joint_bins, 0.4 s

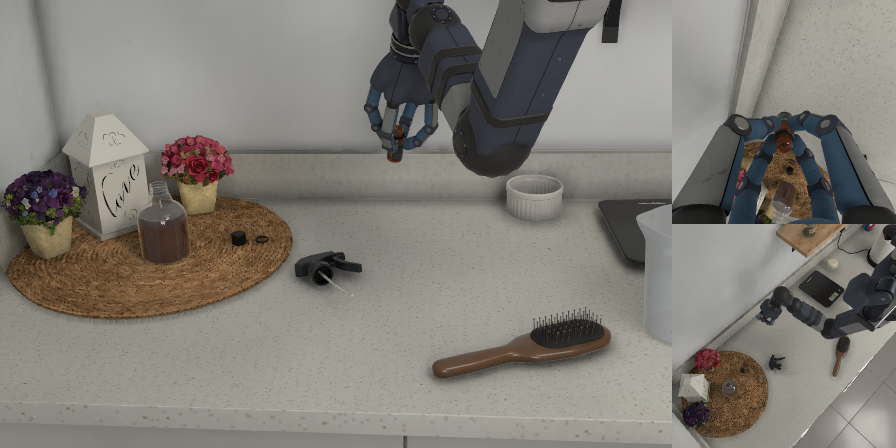R joints 66 24 105 2 -109 -138, 194 -443 149, 15 -31 -94, 36 90 -24, 19, tips 0 -16 147, 17 0 146, 0 18 146, -18 0 147. Torso joints 595. Base. Camera 129 890 609, 11 -90 -41, -99 -11 -4

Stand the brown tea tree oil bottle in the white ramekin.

165 143 96 128 115 126 7 128 128 128 128 128 128 128 128 128 128 128 128 128 128 128 128
